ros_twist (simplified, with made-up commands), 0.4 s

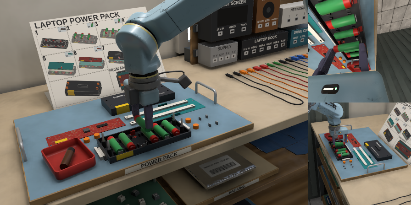R 434 294 85, -1 0 -100, -100 1 1, 64. Base. Camera -128 553 416, 82 -40 -42, -47 -88 -6

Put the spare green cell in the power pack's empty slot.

twist: {linear: {x: 0.001, y: 0.029, z: -0.040}, angular: {x: 0.00, y: 0.00, z: 0.00}}
gripper: {position: 0.053}
cmd_vel: {linear: {x: 0.000, y: 0.000}, angular: {z: 0.000}}
